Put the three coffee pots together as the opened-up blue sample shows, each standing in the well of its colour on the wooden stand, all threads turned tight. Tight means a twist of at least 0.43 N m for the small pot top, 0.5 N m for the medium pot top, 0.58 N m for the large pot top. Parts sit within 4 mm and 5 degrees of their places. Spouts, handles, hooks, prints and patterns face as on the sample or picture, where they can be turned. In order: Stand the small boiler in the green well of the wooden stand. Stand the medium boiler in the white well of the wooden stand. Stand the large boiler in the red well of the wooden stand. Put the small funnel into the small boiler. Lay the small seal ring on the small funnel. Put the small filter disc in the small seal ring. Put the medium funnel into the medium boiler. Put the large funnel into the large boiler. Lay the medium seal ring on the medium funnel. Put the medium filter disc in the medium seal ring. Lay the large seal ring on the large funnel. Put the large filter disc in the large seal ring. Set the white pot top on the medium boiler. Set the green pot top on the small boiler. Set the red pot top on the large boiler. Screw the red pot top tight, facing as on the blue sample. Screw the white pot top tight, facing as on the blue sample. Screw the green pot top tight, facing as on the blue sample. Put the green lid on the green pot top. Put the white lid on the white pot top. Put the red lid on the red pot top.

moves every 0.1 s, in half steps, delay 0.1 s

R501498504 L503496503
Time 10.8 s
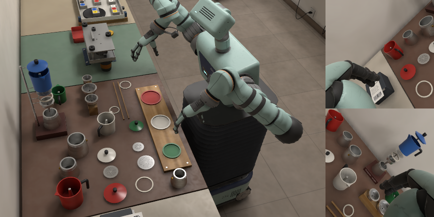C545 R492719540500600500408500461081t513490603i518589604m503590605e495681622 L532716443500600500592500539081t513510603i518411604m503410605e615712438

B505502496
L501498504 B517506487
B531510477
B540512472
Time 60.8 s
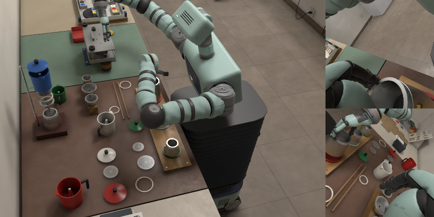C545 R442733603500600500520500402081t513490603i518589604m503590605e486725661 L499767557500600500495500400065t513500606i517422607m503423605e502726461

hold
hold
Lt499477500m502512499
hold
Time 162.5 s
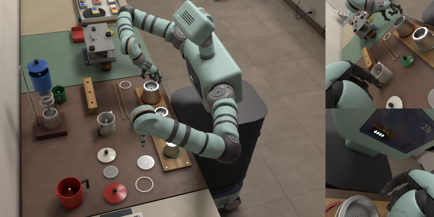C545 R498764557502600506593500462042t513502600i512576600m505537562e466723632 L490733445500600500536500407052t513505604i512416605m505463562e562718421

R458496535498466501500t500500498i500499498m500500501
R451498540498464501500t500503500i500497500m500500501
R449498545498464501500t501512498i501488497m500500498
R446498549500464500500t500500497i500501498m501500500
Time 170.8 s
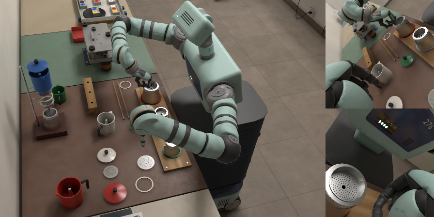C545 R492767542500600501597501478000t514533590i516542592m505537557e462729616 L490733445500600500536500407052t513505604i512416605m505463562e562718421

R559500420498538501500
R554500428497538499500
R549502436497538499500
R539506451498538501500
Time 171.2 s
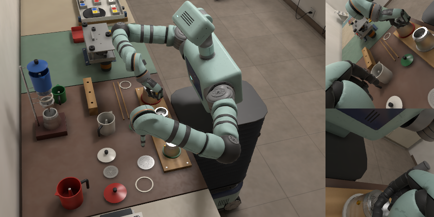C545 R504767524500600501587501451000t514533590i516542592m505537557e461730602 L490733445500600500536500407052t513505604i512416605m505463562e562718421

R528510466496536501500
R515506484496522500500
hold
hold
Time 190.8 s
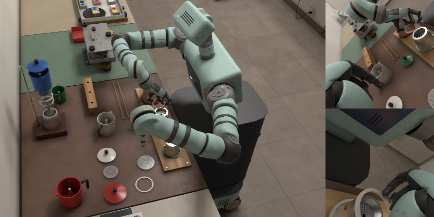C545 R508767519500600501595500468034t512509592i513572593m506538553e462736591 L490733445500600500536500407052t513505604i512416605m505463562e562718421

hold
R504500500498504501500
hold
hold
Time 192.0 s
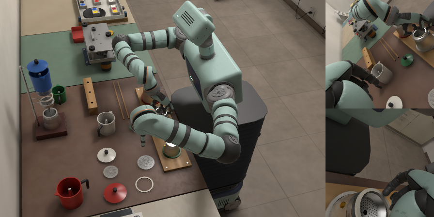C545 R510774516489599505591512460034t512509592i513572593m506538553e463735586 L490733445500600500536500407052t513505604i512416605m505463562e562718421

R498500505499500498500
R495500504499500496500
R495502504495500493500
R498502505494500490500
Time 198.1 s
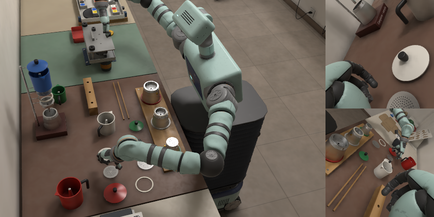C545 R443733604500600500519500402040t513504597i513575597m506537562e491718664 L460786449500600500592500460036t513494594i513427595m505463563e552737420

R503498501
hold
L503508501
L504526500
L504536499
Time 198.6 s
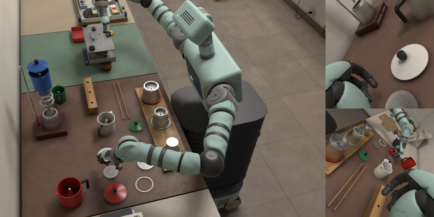C545 R443733604500600500519500402040t513504597i513575597m506537562e491718664 L461788449500600500592500460036t513494594i513427595m505463563e552738420

L504536499
L504524499
hold
L503498501
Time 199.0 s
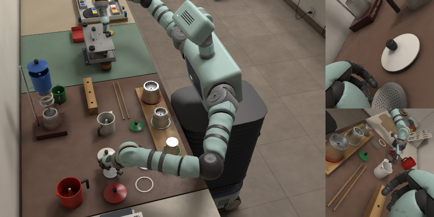C545 R443733604500600500519500402040t513504597i513575597m506537562e491718664 L461795449500600500592500460036t513494594i513427595m505463563e552741420

hold
hold
L501500502
L501504502
L503506501
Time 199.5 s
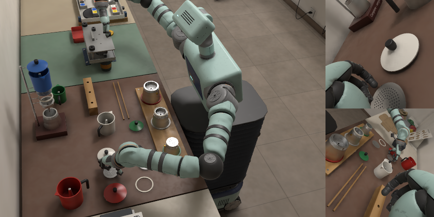C545 R443733604500600500519500402040t513504597i513575597m506537562e491718664 L461795449500600500592500460036t513494594i513427595m505463563e552742420

L503506501
hold
L502500499
Lt500499500i500501500
Lt500496500i501504499m500500499
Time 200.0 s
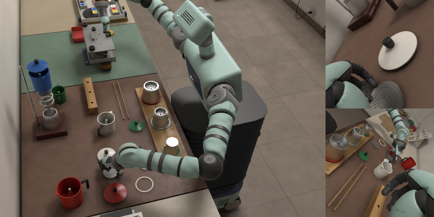C545 R443733604500600500519500402040t513504597i513575597m506537562e491718664 L461796449500600500592500460036t513494594i513427595m505463562e552742420

Lt500495500i501505499m500500497
hold
Li500504500m500500497
Lt500495500i500504500m500500497
Li500505500
Lt500494499i500506499m500500497
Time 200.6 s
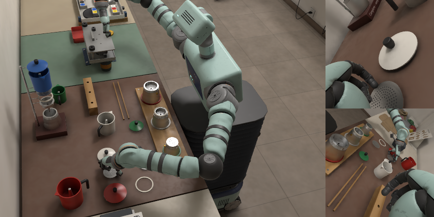C545 R443733604500600500519500402040t513504597i513575597m506537562e491718664 L461796449500600500592500460033t513492594i513429594m505463558e552742420

hold
L502498499
L502494499t500493499i501507498m500500498
L503488501
L503482501500502500500
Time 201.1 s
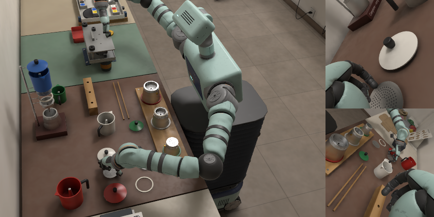C545 R443733604500600500519500402040t513504597i513575597m506537562e491718664 L461796449500600500592500460033t513492593i513429594m505463555e552742420

L503470501500514500500m500499498
L504460505500528500500
L516460520500534500500
L530462538500536500500
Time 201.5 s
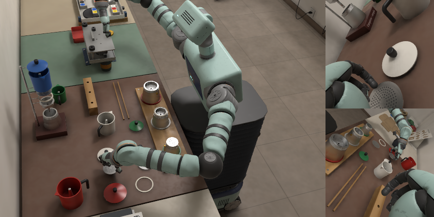C545 R443733604500600500519500402040t513504597i513575597m506537562e491718664 L462789450500600500585500447034t513492593i513429594m505462553e551740420

L542464553500538500500
L550468564500538500500
L552472570500538500500
L553472572501538497500
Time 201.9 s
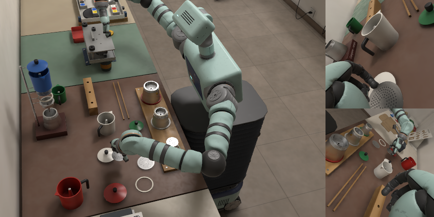C545 R443733604500600500519500402040t513504597i513575597m506537562e491718664 L471783462499600499567500425034t512492593i513429594m505462553e553737420

L553472572501538497500
L553472572500538500500
L554472574502538499500
L556472573502538499500
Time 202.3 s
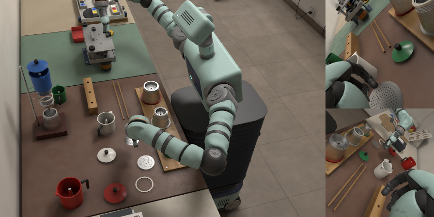C545 R443733604500600500519500402040t513504597i513575597m506537562e491718664 L482777478500600499542499409034t512492593i513429594m505462553e553735420

L555472571502538499500
L553474572501536497500
L554474574499536498500e461496511
L554472574500538500500
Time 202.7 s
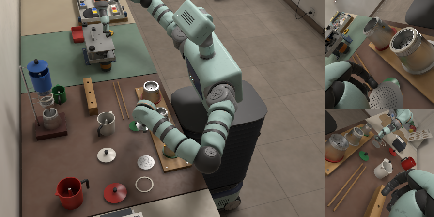C545 R443733604500600500519500402040t513504597i513575597m506537562e491718664 L494771494500600499515499401034t512492593i513429594m505462553e549734421

L553472572502538499500
L552474568502538499500
L547480561502538499500
L542490553502538499500
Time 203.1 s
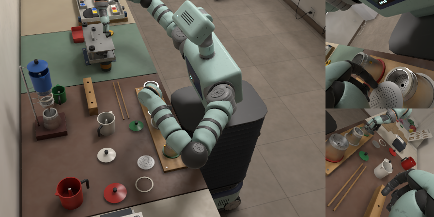C545 R443733604500600500519500402040t513504597i513575597m506537562e491718664 L505766509499600499486499401034t512492593i513429594m505462553e539733425

L530506538500536500500
L519516523499534498500
L510512509502522499500
hold
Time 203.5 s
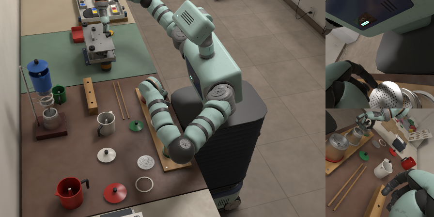C545 R443733604500600500519500402040t513504597i513575597m506537562e491718664 L510768516500600499461499408034t512492593i513429594m505462553e528735431

L502498499500500500500
hold
L502498499
L504508499
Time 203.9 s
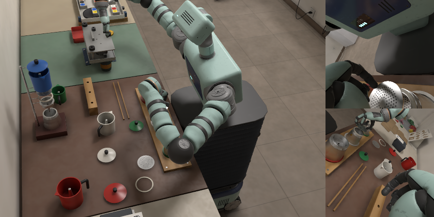C545 R443733604500600500519500402040t513504597i513575597m506537562e491718664 L510768516500600500459500409034t512492593i513429594m505462553e527736431

L503516497499500498500
L503518497
L504516499497500499500
L504512499
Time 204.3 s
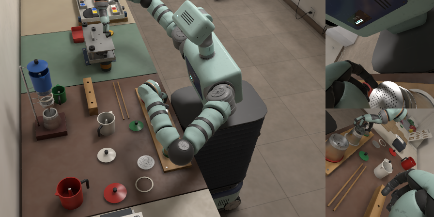C545 R443733604500600500519500402040t513504597i513575597m506537562e491718664 L511772516501600499459500409034t512492593i513429594m505462553e528738431

L502508499
L502506499
L502504499
hold
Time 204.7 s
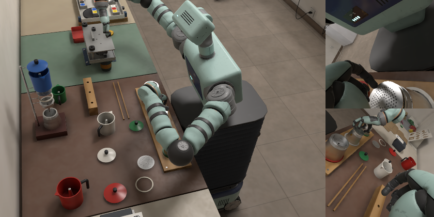C545 R443733604500600500519500402040t513504597i513575597m506537562e491718664 L511774516501600498459499409034t512492593i513429594m505462553e528739431

hold
L504498499
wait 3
L502496499t501494499m500500501
L502494499t500498501i500502501m500501504
L502494499t500502503i500498503m500500505
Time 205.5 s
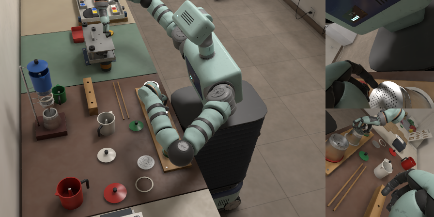C545 R443733604500600500519500402040t513504597i513575597m506537562e491718664 L511775516501600498459499409034t513492593i513429594m505462553e528739431

L502494499t500504503i500496504m500501507
L503492501i500495503m500501506
L503490501i500497501m500500504
L504486499i500499500m500500502
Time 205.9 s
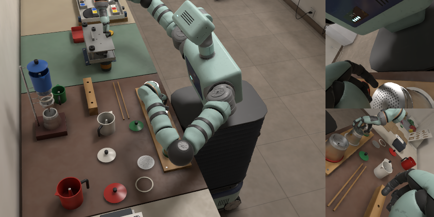C545 R443733604500600500519500402040t513504597i513575597m506537562e491718664 L511774516501600498459499409038t513495596i513426598m505463560e528738431

L504480499
L502470499
L500464496501498502500t500502502i500499502
L499466475500492500500
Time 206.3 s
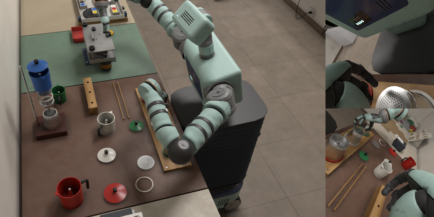C545 R443733604500600500519500402040t513504597i513575597m506537562e491718664 L511769516501600498459499409039t513496596i513425598m505463562e527736431

L494474451500484500500
L490488424502480499500
L488502406500480500500
L485510399500480500500
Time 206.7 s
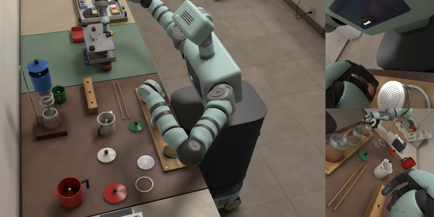C545 R443733604500600500519500402040t513504597i513575597m506537562e491718664 L509764506501600499469500405042t513498598i513424600m505463562e538733425

L484512397500480500500
L482512398498480501500
L482512398498480501500
L484512397498480501500
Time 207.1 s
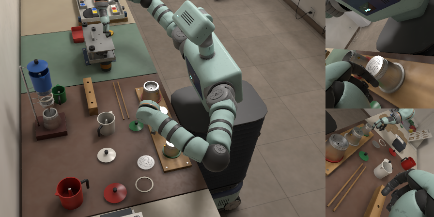C545 R443733604500600500519500402040t513504597i513575597m506537562e491718664 L505767483501600500485500401042t513498598i513424600m505463562e557729419

L483512395498480501500
L482512396498480501500
L484512397498480501500
L484516397498480501500
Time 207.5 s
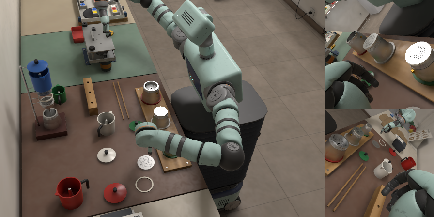C545 R443733604500600500519500402040t513504597i513575597m506537562e491718664 L500770460501600500500500400042t513498598i513424600m505463562e567726419

L484520401498480501500
L486534418498480501500
L490546440498480501500
L495550465498480501500
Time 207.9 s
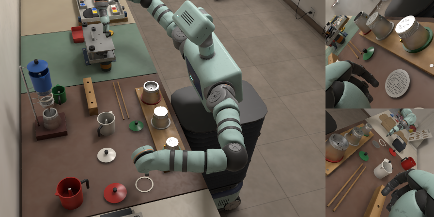C545 R443733604500600500519500402040t513504597i513575597m506537562e491718664 L496775439500600501516501401042t513498598i513424600m505463562e569727419

L499544487498480501500
L502524499498488501500
L503506501
hold
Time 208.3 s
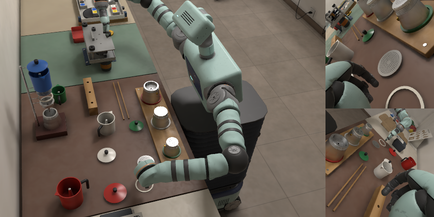C545 R443733604500600500519500402040t513504597i513575597m506537562e491718664 L495785434500600500528500404042t513498598i513424600m505463562e570729418

hold
hold
hold
L502516506
L503534507
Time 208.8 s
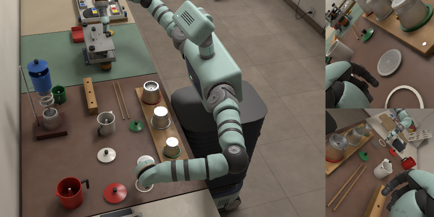C545 R443733604500600500519500402040t513504597i513575597m506537562e491718664 L495785434500600500528500404042t513498598i513424600m505463562e570729418

L502538506
L501532504e491510499
L503516503
hold
